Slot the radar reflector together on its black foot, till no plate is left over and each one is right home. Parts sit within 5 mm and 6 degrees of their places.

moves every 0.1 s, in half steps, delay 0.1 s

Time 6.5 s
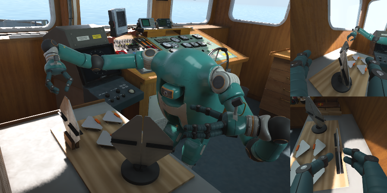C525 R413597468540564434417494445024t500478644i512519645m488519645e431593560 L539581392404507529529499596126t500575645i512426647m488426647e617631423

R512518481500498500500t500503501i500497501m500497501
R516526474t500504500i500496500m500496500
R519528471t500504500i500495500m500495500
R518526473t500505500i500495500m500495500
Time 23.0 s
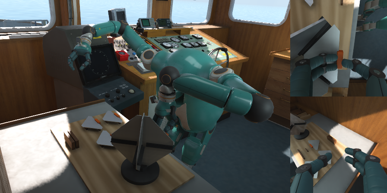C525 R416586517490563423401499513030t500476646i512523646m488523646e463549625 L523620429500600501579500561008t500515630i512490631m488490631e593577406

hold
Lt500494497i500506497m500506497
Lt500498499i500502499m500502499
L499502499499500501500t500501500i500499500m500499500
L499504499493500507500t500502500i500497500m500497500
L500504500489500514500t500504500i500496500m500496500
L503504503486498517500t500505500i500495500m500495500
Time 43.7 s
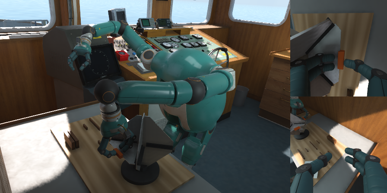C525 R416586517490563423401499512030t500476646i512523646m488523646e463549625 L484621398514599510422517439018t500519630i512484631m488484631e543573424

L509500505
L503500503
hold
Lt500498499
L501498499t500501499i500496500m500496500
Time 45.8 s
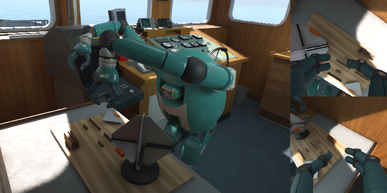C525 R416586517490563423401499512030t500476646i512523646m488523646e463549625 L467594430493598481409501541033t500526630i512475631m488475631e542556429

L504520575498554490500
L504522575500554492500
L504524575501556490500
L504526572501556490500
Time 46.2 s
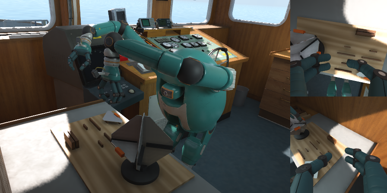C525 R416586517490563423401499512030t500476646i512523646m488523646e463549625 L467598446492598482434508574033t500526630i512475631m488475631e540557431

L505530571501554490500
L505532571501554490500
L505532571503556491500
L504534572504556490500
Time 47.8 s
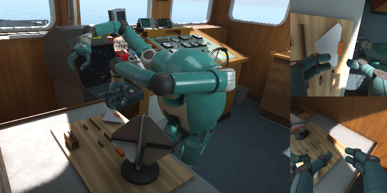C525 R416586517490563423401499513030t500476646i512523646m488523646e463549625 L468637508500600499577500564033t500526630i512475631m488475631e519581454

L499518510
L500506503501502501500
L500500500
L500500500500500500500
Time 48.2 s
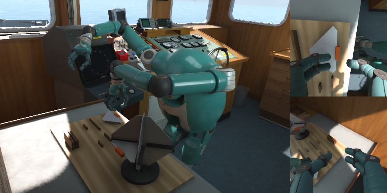C525 R416586517490563423401499513030t500476646i512523646m488523646e463549625 L468640509500600500579500562033t500526630i512475631m488475631e518582455

L500500500
L500502500t500496500i500504500m500505500
L499512499t500495500i500505500
L496526499501500501500i500505500m500505500
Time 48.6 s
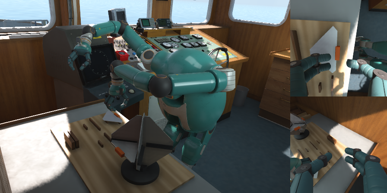C525 R416586517490563423401499513030t500476646i512523646m488523646e463549625 L468640509500600500579500562030t500524630i512477631m488477631e518582455

L494534497t500497500i500505500m500506500
L496536499t500498500i500505500m500505500
L499530499t500498500i500505500m500505500
L500524500t500497500i500505500m500506500
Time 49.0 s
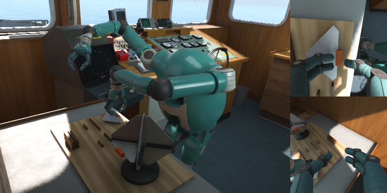C525 R416586517490563423401499513030t500476646i512523646m488523646e463549625 L467647509500600500578500562020t500520630i512483631m488483631e518586455

Lt500496500i500505500m500506500
L500504500t500496500i500505500m500506500
Lt500496500i500505500m500506500
Lt500496500i500505500m500506500
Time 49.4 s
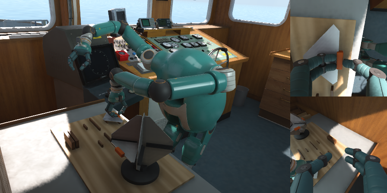C525 R416586517490563423401499513030t500476646i512523646m488523646e463549625 L467650509500600500579500562011t500517630i512488631m488489631e518588455

Lt500501499i500505499m500500499
Lt500499499i500501500m500502499
Lt500496497i500502499m500503498
Lt500492496i500503498m500506497
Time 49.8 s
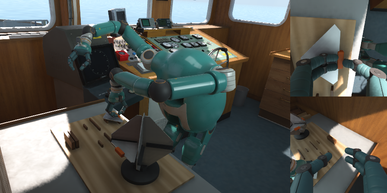C525 R416586517490563423401499513030t500476646i512523646m488523646e463549625 L467650509500600500579500562008t500517630i512491631m488491631e518588455

Lt500490495i500505497m500507497
L500498500m500507496
L500486500i500506496m500508496
L501472499500498500500t500490494
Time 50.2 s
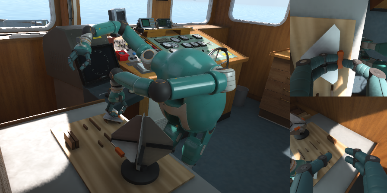C525 R416586517490563423401499513030t500476646i512523646m488523646e463549625 L467649509500600500579500562008t500516631i512491631m488491631e518587455

L505458491500488500500
L515448481500476500500
L526438464501462501500
L535432451501450501500
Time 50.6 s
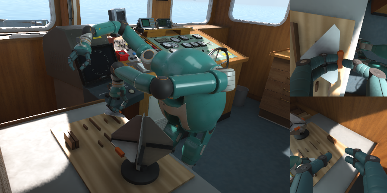C525 R416586517490563423401499512030t500476646i512523646m488523646e463549625 L470639506499600501570500571008t500516631i512491631m488491631e520583452

L539432444500442500500
L539438444500442500500
L536444444500442500500e542460449
L536448444501440499500
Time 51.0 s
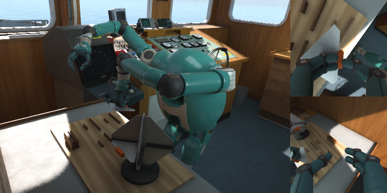C525 R416586517490563423401499512030t500476646i512523646m488523646e463549625 L478625494498600501535500594008t500516631i512491631m488491631e527575440

L535450445503440500500
L534456447501442501500
L531458447500442500500
L531460447500440500500
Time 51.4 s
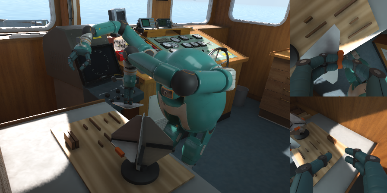C525 R416586517490563423401499512030t500476646i512523646m488523646e463549625 L485615482496600501492499600008t500516631i512491631m488491631e537568430

L531462447500440500500
L530462448501442501500
L530464448503442500500
L528466447503442500500
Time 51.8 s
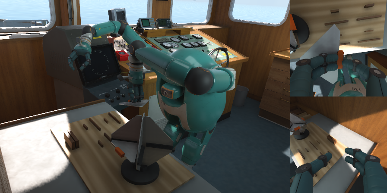C525 R416586517490563423401499512030t500476646i512523646m488523646e463549625 L492607471495600500450497587008t500516631i512491631m488491631e547563423

L528468447501442501500
L528470447500442500500
L528470447501442499500
L527470448503440500500e550478484
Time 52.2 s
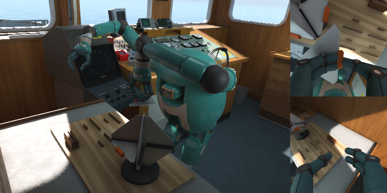C525 R416586517490563423401499512030t500476646i512523646m488523646e463549625 L498600459495600500418496557008t500516631i512491631m488491631e558559417

L525472447503440500500e552478488
L527474445503442500500
L527478445501442499500
L524474445500442500500
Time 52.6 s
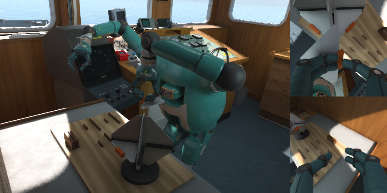C525 R416586517490563423401499512030t500476646i512523646m488523646e463549625 L504594448495600500401495516008t500516631i512491631m488491631e569555414

L525478444501442499500
L525478441503442500500
L525480441503442500500
L525482441501442499500
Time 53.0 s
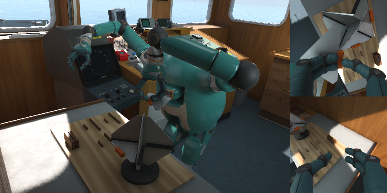C525 R416586517490563423401499513030t500476646i512523646m488523646e463549625 L510589436495600500404496473008t500516631i512491631m488491631e578553413

L525484441501442499500
L524486440501442499500
L523488437501442499500e530492500
L522490436501442499500e528490502
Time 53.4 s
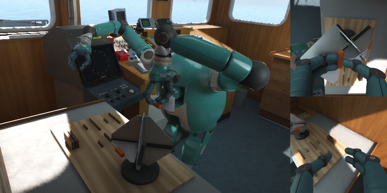C525 R416586517490563423401499512030t500476646i512523646m488523646e463549625 L515586423497600500425498434008t500516631i512491631m488491631e586552412

L521494434500442497500
L520498431500442497500
L520502429499442499500
L520506429500440497500
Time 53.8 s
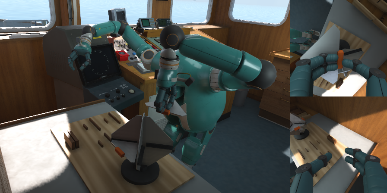C525 R416586517490563423401499513030t500476646i512523646m488523646e463549625 L520585408498600500460499409008t500516631i512491631m488491631e590551412

L518514429500442497500
L515526429501442499500
L512542432499442499500
L507556440499442499500
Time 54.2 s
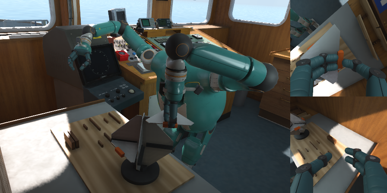C525 R416586517490563423401499513030t500476646i512523646m488523646e463549625 L524591391500600500508500400008t500516631i512491631m488491631e592554411

L497572459499442499500
L488584478499444499500
L484582499499450499500i500506497m500509495
L484570517500458500500e498516496
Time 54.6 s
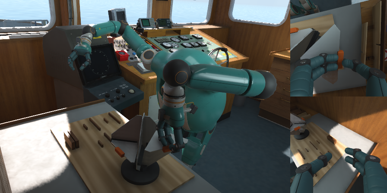C525 R416586517490563423401499513030t500476646i512523646m488523646e463549625 L523606385501600500544499410008t500516631i512491631m488491631e591559409

L487546523500472500500
L489526520500484500500
L493514513499490501500
L496508507
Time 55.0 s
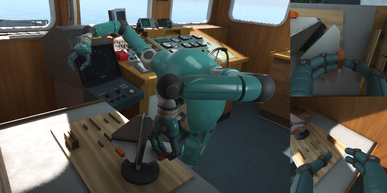C525 R416586517490563423401499513030t500476646i512523646m488523646e463549625 L520615389501600500561499421008t500516631i512491631m488491631e591562409

L499502501501498501500
L499500501
hold
hold
L497500506496500496500
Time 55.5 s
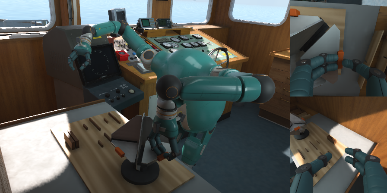C525 R416586517490563423401499513030t500476646i512523646m488523646e463549625 L520615390501600500562500421008t500516631i512491631m488491631e591562408

L495502511491500495500
L493504516491500495500
L495506511493500496500
L497512509496500496500
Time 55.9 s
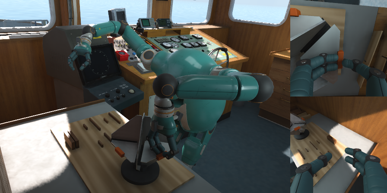C525 R416586517490563423401499513030t500476646i512523646m488523646e463549625 L519616391504600496562494421008t500516631i512491631m488491631e589561409

L499518504
L499522501
L500518500
L500510500
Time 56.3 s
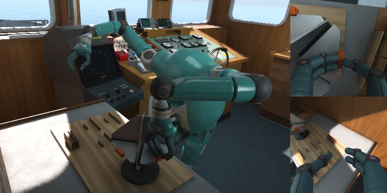C525 R416586517490563423401499513030t500476646i512523646m488523646e463549625 L518619393506600494562492422008t500516631i512491631m488491631e588562408

hold
L500500500
hold
Lt500492496i500504498m500507496
L500500500t500497499i500501500m500502499
L499502501501500501500t500501500i500499500m500499500
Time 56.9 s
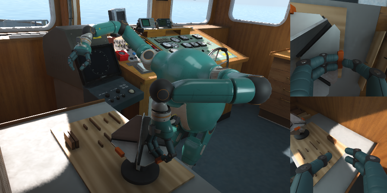C525 R416586517490563423401499513030t500476646i512523646m488523646e463549625 L518621393506600494562492422008t500516631i512491631m488491631e588563408

L500502500507500507500t500503500i500498500m500498500
L503502497516500512500t500504500i500496500m500496500
L504504496525500518500t500505500i500495500m500495500
L504504498528500520500t500502499i500493500m500493500
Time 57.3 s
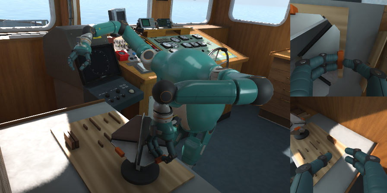C525 R416586517490563423401499512030t500476646i512523646m488523646e463549625 L518621393501600500562499421011t500518631i512490631m488490631e590564408

L499502504520500516500t500499499
L493502510512500508500
L489502514
L488500516
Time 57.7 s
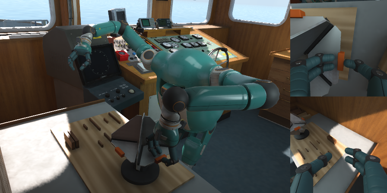C525 R416586517490563423401499513030t500476646i512523646m488523646e463549625 L518621394490598514561518423019t500519630i512483631m488483631e595566407

hold
L497500503m500500499
Lt500499499
hold
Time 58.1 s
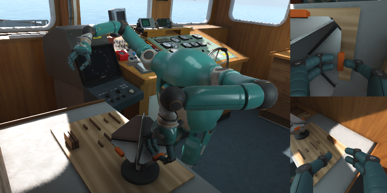C525 R416586517490563423401499513030t500476646i512523646m488523646e463549625 L516622396490598515561518423019t500519630i512483631m488483630e594566407

L500498500t500502499i500496499m500496500
L505486491t500508500i500493499m500492500
L512470481497498503500t500509500m500493500
L519450471492498509500t500505500
L522432468485498513500t500501500
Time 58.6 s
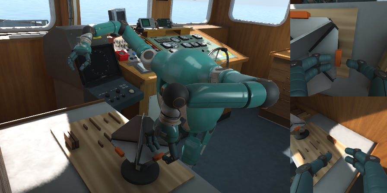C525 R416586517490563423401499513030t500476646i512523646m488523646e463549625 L518617393488598513561518423032t500526630i512477630m488477630e595565408

L522410468475498521500
L518394475467496527500e569462520
L514386497461496532500
L512384519459496535500
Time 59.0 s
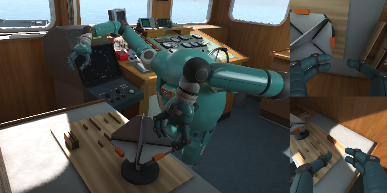C525 R416586517490563423401499512030t500476646i512523646m488523646e463549625 L522597387472596493560512421033t500526630i512476630m488476630e606559410

L514392541459496535500
L520400555463496534500
L526418554470496526500
L530438547478498520500
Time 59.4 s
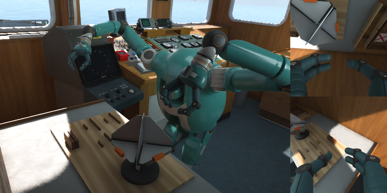C525 R416586517490563423401499512030t500476646i512523646m488523646e463549625 L525574395450579465561504421033t500526630i512476630m488476630e622555416

L527462536485500513500
L522480523492500509500
L512492511
L503498503500500500500
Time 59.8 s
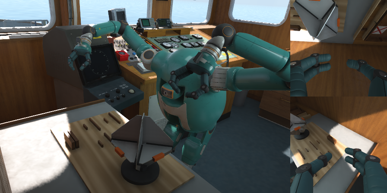C525 R416586517490563423401499512030t500476646i512523646m488523646e463549625 L530566402444570457562501421033t500526630i512476630m488476630e631555421

hold
hold
Rt500496500i500505500m500505500 Lt500503500i500496500m500496500
Rt500487500i500513500m500513500 Lt500509503i500488506m500488506
Rt500480500i500521500m500521500 Lt500513511i500484515m500484515
